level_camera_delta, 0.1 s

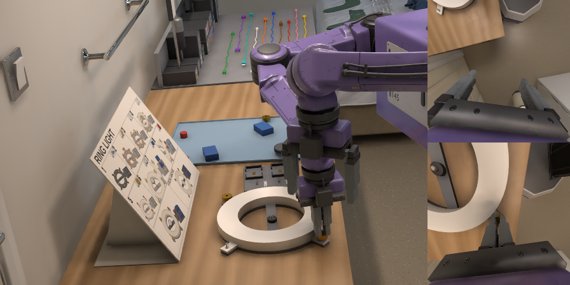R 139 827 1318, 0 100 0, 99 0 13, 8. L 115 586 1054, 0 100 0, 88 0 -48, 94. Base. Camera 868, -5 41 91, 99 12 0

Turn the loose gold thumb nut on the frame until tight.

R498508501500568500501 L498501499500500500500 B500500500
